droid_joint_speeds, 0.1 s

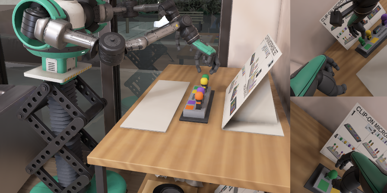R joints 75 -2 -59 61 28 -81 50, 633 72 973, -2 2 -100, 100 2 -2, 34, tips 14 22 124, 24 69 125, 5 72 125, -10 42 57, -22 41 52. L joints 97 73 -86 116 -109 64 -143, 514 256 1026, 0 0 -100, -98 17 0, 28, tips 15 -17 124, 15 -77 125, 7 -43 74, -10 -40 66, -22 -39 60. Torso joints 269. Base. Camera 742 -1196 1312, -27 90 -34, 96 28 -1

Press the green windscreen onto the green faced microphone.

[0.14, 0.11, 0.07, 0.43, 0.13, -0.42, 0.08, 0.50, 0.000, 0.000, 0.000, 0.000, 0.000, 0.000, 0.000, 0.000, 0.000, 0.001, 0.001, 0.014, 0.004, -0.015, 0.024, 0.00, 0.00, 0.00, 0.00, -0.01, 0.00, 0.00, 0.71, 0.000, 0.000, 0.000, 0.000, 0.000, 0.000, 0.000, 0.000, 0.000, 0.000, 0.000, 0.000, 0.000, 0.000, 0.000, 0.002, 0.000, 0.000, 0.00]
